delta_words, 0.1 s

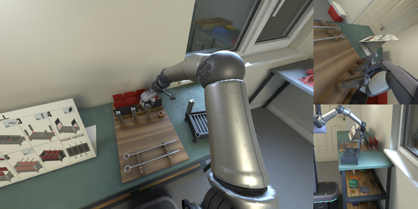R -49 493 427, -6 100 8, -95 -3 -32, 15, tips 13 25 104, 20 53 105, 6 52 105, -8 34 51. Base. Head -18 48. Camera 623, 0 74 67, 100 0 0

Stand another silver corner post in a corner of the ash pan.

R up 25 near 1 tipaway 0 close 15t501514496i499494498m499493497r500500498 B500500500
